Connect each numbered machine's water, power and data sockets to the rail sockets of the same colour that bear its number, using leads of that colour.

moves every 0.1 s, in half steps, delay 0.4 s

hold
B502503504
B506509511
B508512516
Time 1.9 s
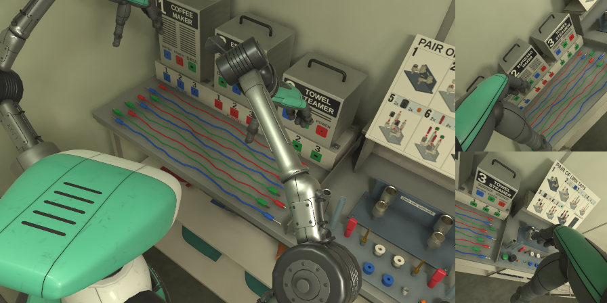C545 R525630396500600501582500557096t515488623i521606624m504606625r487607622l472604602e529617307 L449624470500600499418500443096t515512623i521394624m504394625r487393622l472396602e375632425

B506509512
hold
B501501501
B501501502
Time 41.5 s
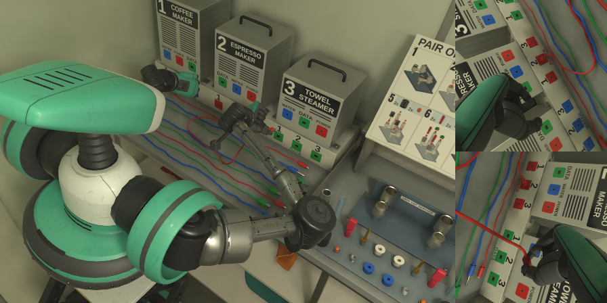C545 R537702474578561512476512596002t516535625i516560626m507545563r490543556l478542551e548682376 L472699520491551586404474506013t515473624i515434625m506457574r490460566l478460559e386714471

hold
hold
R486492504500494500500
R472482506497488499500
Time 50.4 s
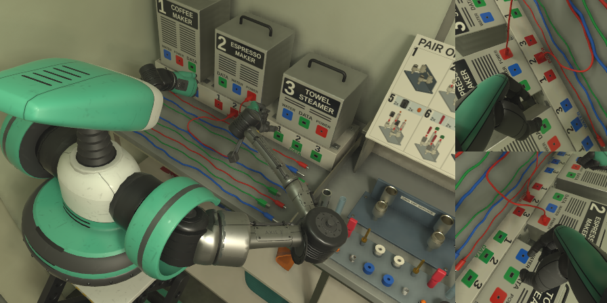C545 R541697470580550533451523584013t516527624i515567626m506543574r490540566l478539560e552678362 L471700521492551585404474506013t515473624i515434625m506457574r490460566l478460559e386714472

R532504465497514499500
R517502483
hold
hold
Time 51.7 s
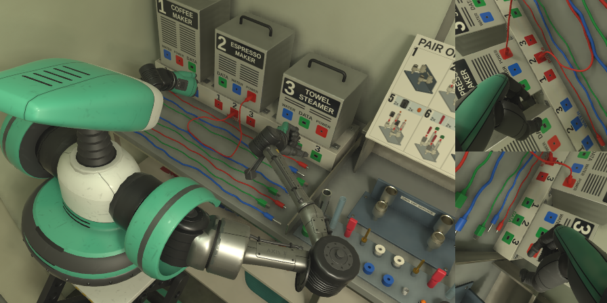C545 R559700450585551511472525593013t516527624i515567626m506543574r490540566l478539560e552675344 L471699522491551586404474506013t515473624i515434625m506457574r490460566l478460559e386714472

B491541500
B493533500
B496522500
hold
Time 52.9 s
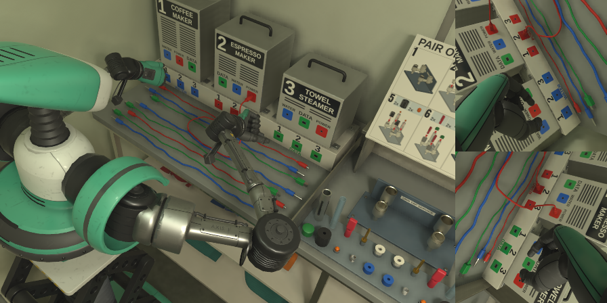C545 R533700463585551511472525593013t516527624i515567626m506543574r490540566l478539560e525675357 L444699535491551585404474506013t515473624i515434625m506457574r490460566l478460559e359714486

hold
R500500500 L498500501
R508504498503504501500 L498506505499494498500
R521512497504510503500 L500512513500488496500
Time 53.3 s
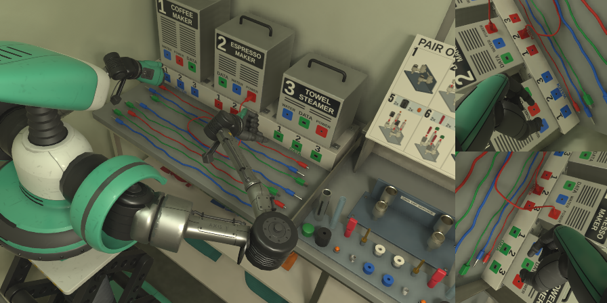C545 R532700463585551511472526593013t516527624i515567626m506543574r490540566l478539560e525675358 L444699535492551585404474506013t515473624i515434625m506457574r490460566l478460559e359714486

R539524495506520504500 L499522522499480494500
R554534492511528504500 L499532531500472491500
R563540493512532503500 L498538538499466489500
R566540491511534506500 L497538541501464488500
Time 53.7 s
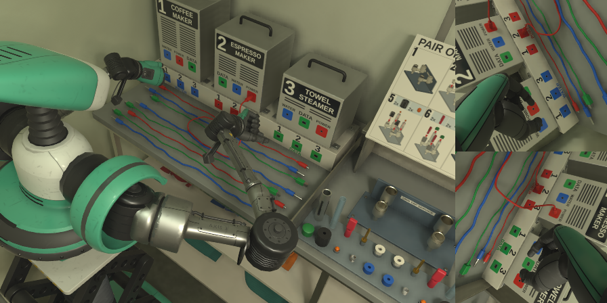C545 R533700463585551510474524593013t516527624i515567626m506543574r490540566l478539560e525675357 L443700536490552585403475503013t515473624i515434625m506457574r490460566l478460559e359714485

R568540490511534506500 L497538541501464488500
R569540492513534505500 L497538541499464487500
R569544492513534505500 L498538543499464487500
R566544491513534505500 L498538543501464488500
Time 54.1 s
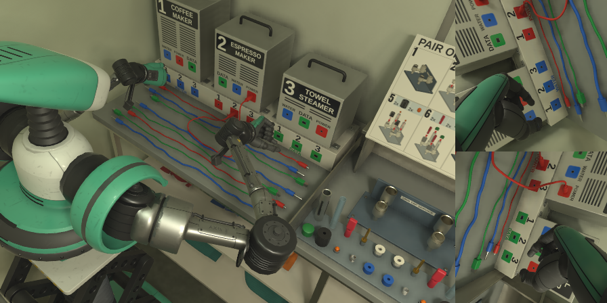C545 R544708461584553497492517598013t516527624i515567626m506543574r490540566l478539560e525678357 L443707543476553581403481484013t515473624i515434625m506457574r490460566l478460559e361717483

R558548492513534505500 L499540540501464488500
R545552497513532505500 L497540537499464489500
R526560499511530504500e494524529 L499544527499464487500
R513562500508526503500 L500548518499464487500
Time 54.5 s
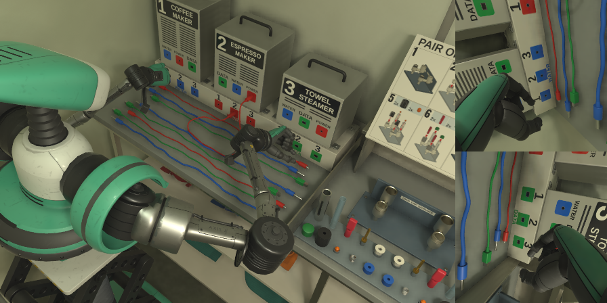C545 R559717459579558482516509598013t516527624i515567626m506543574r490540566l478539560e524682359 L442715551461557572409489459013t515473624i515434625m506457574r490460566l478460559e367719481

R504552503505518502500 L502554508499466489500
R501538502 L502552504500470491500
R498518501503502501500 L503542501502480495500
L501528502501490497500
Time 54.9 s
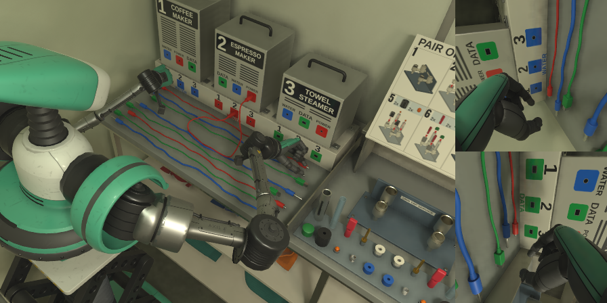C545 R566728457572563470537502593013t516527624i515567626m506543574r490540566l478539560e523687364 L441724557448561560422496437013t515473624i515434625m506457574r490460566l478460559e375720479

L500514500
hold
L500500500
hold
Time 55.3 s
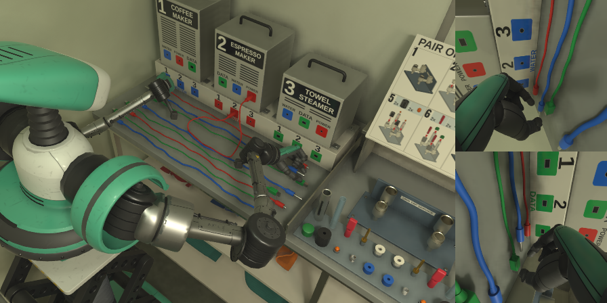C545 R567735458569564467543500590013t516527624i515567626m506543574r490540566l478539560e521690368 L441734558441564550435499424013t515473624i515434625m506457574r490460566l478460559e381721477

L500500500
R498506496499502498500 L497506504502498499500
R496514495499504498500 L494516507
R496520497 L494522507499498498500
R497522499 L497524504
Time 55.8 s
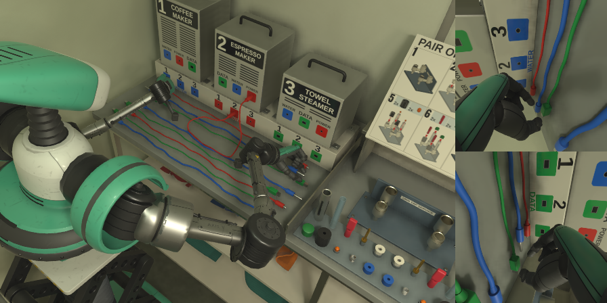C545 R567735458569564467543500590013t516527624i515567626m506543574r490540566l478539560e521690368 L441735558441564549436500423013t515473624i515434625m506457574r490460566l478460559e381721476

R498520501 L499522503
R499516498 L500518500
R499510498 L500510500
hold
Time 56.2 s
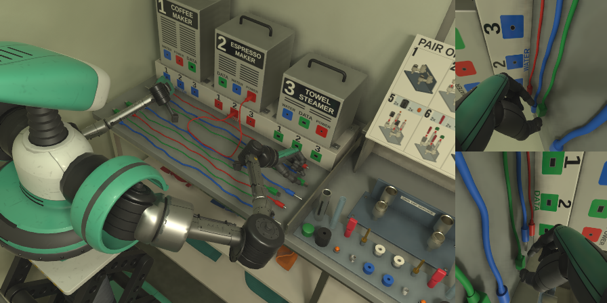C545 R566738457569564466545500590013t516527624i515567626m506543574r490540566l478539560e521691368 L440739559441565548437500423013t515473624i515434625m506457574r490460566l478460559e381721476

Rt500500501
Lt501500501
Rt500501500i500496499 Lt501499501i501503500
Rt500506500i500494500 Lt501496500i501505500
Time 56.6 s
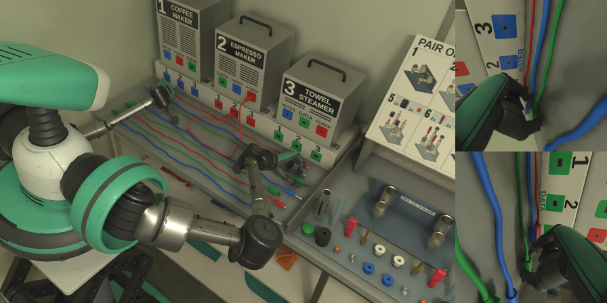C545 R566741457569564466544500590013t515527624i515567626m506543574r490540566l478539560e520693368 L440742559441565548437500423013t514473624i515433625m506457574r490460566l478460559e381721476

Lt501494500i501505500
Ri501495500 Li501506500
Rt500505500i501493500 Lt500495500i500506500
Rt500505500i501493500 Lt501495500i501507500
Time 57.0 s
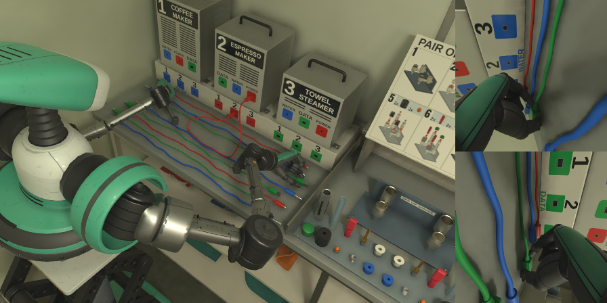C545 R566741457569564466544500590012t515528625i515565625m506543574r490540566l478539560e520693368 L440741559441565549437500423012t514472625i515434626m506457574r490460566l478460559e381721476

Rt501502499i501496499 Lt500495500i501508500
R502502499t501508497i502490496m500500499r500500499l501500499 Lt500495498i501508497
Rt502515494i503483493m500500497r500500497l501500497 Lt501489496i502514495m500500498r500500498l501500498
Rt502519493i504480492 Lt502482493i504520491m500500497r500500497
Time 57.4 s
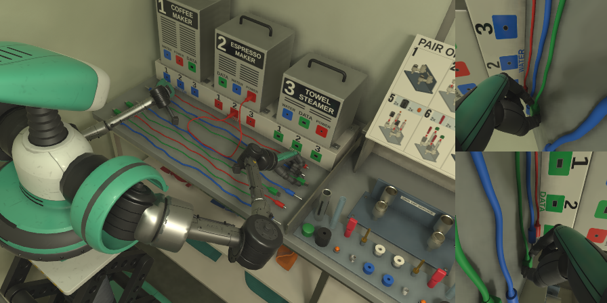C545 R566741457569564466544500590004t515533625i515561627m506543574r490540566l478539560e520693368 L441741559441565549437501423004t515467625i515438626m506457574r490460566l478460559e381721476

R500500500m500500497r500500497l501500497 Lt502481493r500500497l501500497
R500492500m500500497r500500497l501501497 L499494498t502481493i504521492m500500497r500500497
R498482501m500500497 L499482498m500500497r500500497l501500498
R498462501t503518494m500500497r500500497l500500498 L502464499m500500497r500500497l500500498
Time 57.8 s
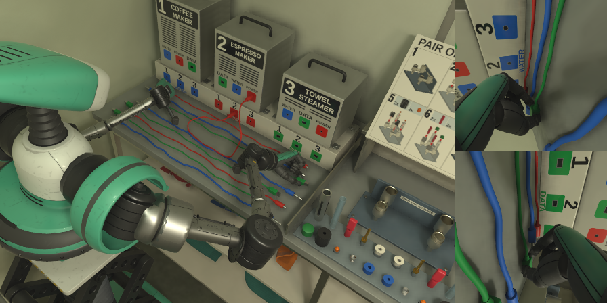C545 R566741457569564466544500590002t515534624i516559626m506544572r490540564l479539558e520693368 L441741560441565549437501423002t515465624i515440626m506456573r490460565l479460558e381721476

R498450501t503512496i499486495m500500497l500500498 L502450499t503487496i500515494m501500497r500500497l500500498
R498454501t503508498i498491497m500500497r500501497l500500498 L501452497t503492498i499511496m501500497l500500498
R500466500t504508498m500500497l500501498 L499464498m500500497r500499497l500499498
R498482501i501491497m500500497 L500482500i500510497m500500497l500499498
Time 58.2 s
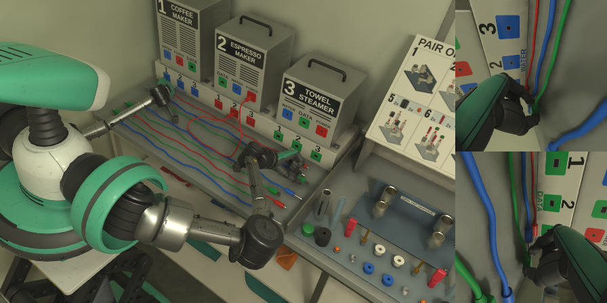C545 R566738457569564466544500590001t514535624i519559626m506544569r490540560l479540554e520692368 L440739559441565549437500423001t514464624i519441626m506456569r490460561l479460555e381721476

Rm500501498r499501499l500501499 Lt502490497
Lm500499498r499499499l500499499
hold
Rt500510497r500502499l500501500
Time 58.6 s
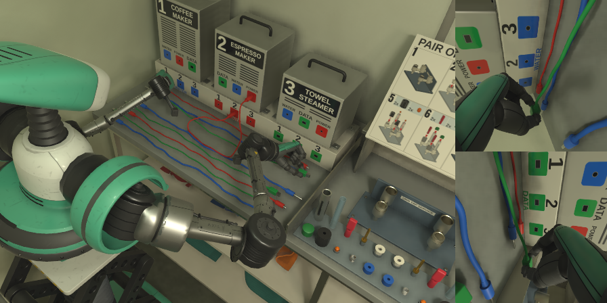C545 R566730457569564466544500590003t516534624i516559626m506544565r491541557l479540552e521690367 L441731559441565549437500423003t515466625i516441626m507456565r490460558l479460553e382720477

Lt501490497r500498499
hold
hold
hold
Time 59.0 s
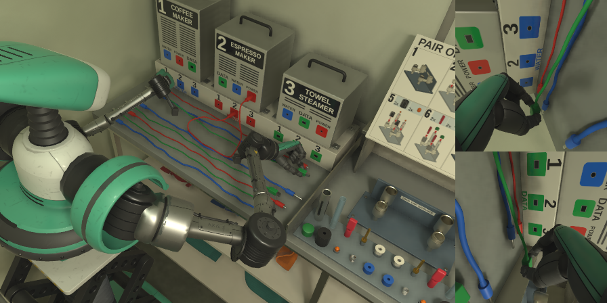C545 R565730457569564466544500590003t516533624i516559626m506545563r490541557l478541551e522689367 L441731559441565548437500423003t516466625i515440626m507455563r490459557l478459551e382720477

R497496499496498500500 L499494498500502504500
R492490502491494500500 L500488496501506511500
R484484503482488500500 L504480494498512519500
R478480506475482498500 L505474491497518526500
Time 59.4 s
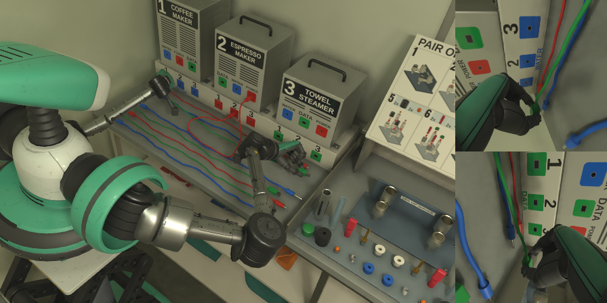C545 R565730457569564466544500590003t515534624i516559626m506545563r490543556l478542551e522689367 L441731559441565548437500423003t516466625i515440626m507455563r490457556l478458551e382720477

R474476506471480496500e507480510 L504468489496520529500
R474474506471478496500 L504466489497522530500
R474474506470478497500 L506466489497522530500
R473476504468478497500 L504466489497522530500
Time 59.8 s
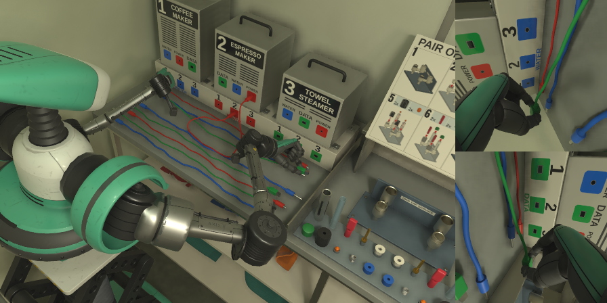C545 R564728458571560464539508592003t515534624i516559626m506545563r490543556l478542551e522689368 L441728558438559552432493427003t516466625i515440626m507455563r490457556l478458551e382719478

R472474506470478497500 L503468488495520531500
R472476506470478497500 L504466489496520533500
R473482508470480497500 L503466488496522533500t500490497
R476488514470480497500 L502466490497522530500
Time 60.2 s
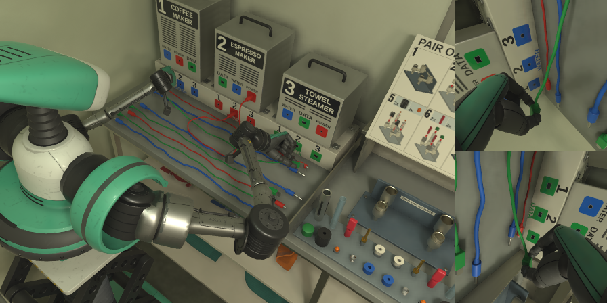C545 R558722459578551464525527593003t515534624i516559626m506545563r490543556l478542551e523685370 L442721556435547560425476438003t516466625i515440626m507455563r490457556l478458551e382717481

R478494519470478497500 L502468490497522530500
R479502525470478497500 L504466489497520530500
R480508527470480497500 L503466488497520530500
R479508530470478497500 L501466488495520531500
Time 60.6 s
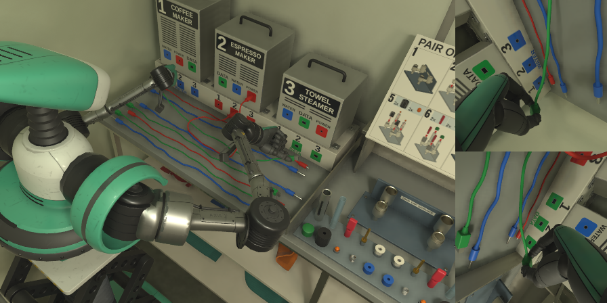C545 R553718460585541466513546588003t515534624i516559626m506545563r490543556l478542551e524683373 L443713554436533569424457451003t515466625i515440626m507455563r490457556l478458551e382714484

R481508529471478498500 L504468489495522531500
R480508529471478498500 L506472489497522530500
R480508529470478497500 L512482488497520530500
R481508529470478497500 L521494488497520532500
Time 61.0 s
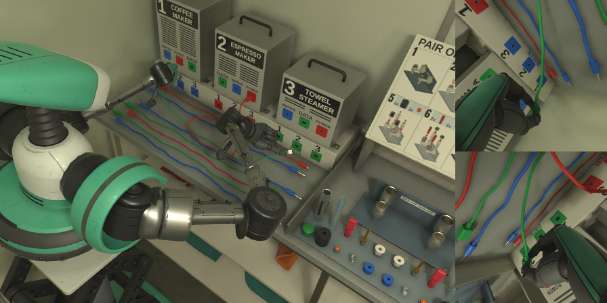C545 R549718466591532472501564577003t515534624i516559626m506545563r490543556l478542551e523682380 L443706552441522578429440463003t515466624i515440626m507455563r490457556l478458551e382711487

R480508529470478497500 L528502489497520532500
R481506529470478497500 L532508487497522530500
R480506527470478497500 L531508486495522531500
R480508527471478498500t501511497 L529508486497522530500t500489497i502512497
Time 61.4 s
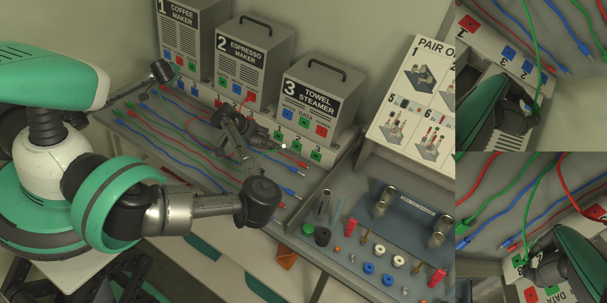C545 R545720472595524480492579560003t515534624i516559626m506545563r490543556l478542551e521682388 L446701550450512586439425475003t515466624i515440626m507455563r490457556l478458551e382708490

R482508528470478497500m500500499 L530508488497522530500
R484508527470480497500 L530508488496520529500t500490497i502511496
R490512525470480497500t501509497 L531508490495520531500i502512496
R499516522472478498500t501510497i502490497 L529508495495522531500i502511496
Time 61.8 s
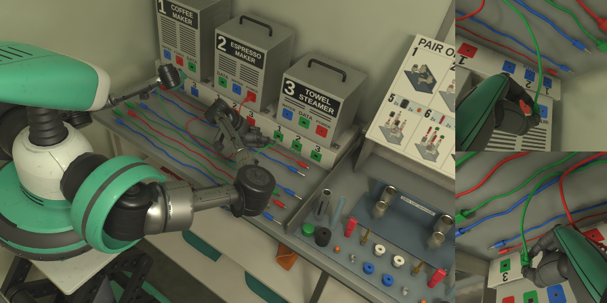C545 R541721479598519491486591540003t515534624i516559626m506545563r490543556l478542551e518681396 L452702548462503593455412485003t515465624i515440626m507455563r490457556l478458551e385706491

R509520520472478498500t500509497i501491497 L523508507497522530500t501489497
R513522518471478496500 L520510515496522529500t502487496i502513496
R516524519471480496500 L519512522498520528500t502485495i502515495
R516524521475482498500 L519514526497518526500t502484495i502517494
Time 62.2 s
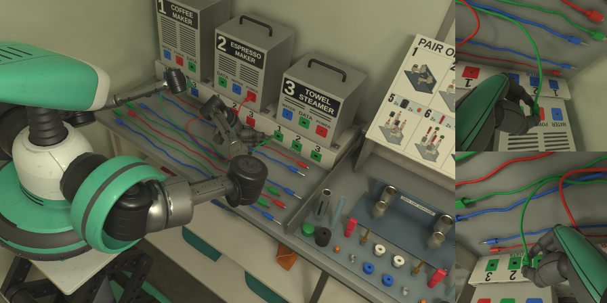C545 R539723485599516502484597517003t515534624i516559626m506545563r490543556l478542551e514680403 L459704546476499597474404493003t514465625i516440626m507455563r490457556l478458551e388704492

R519526522482486500500 L521512530498514519500t501490497i501512496l500500499
R521526521488492499500 L523512529497508512500t502488496i502513495
R516524519 L520510524498504505500t502491497i502511496
R510516513t502511497i502489497 L515508517t502490497
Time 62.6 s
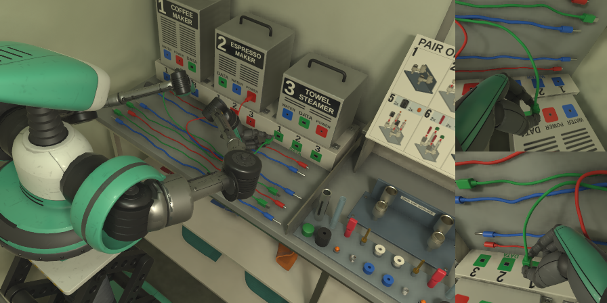C545 R541728489598515513486599495003t515534624i516559626m506545563r490543556l478542551e512680408 L464706550491498600494400497002t515465624i516440626m507455563r490457556l478458551e390701493

R505506506t502509498i502491498 L506504508t501490497i502510497
hold
Ri501491497 Li501510497
hold
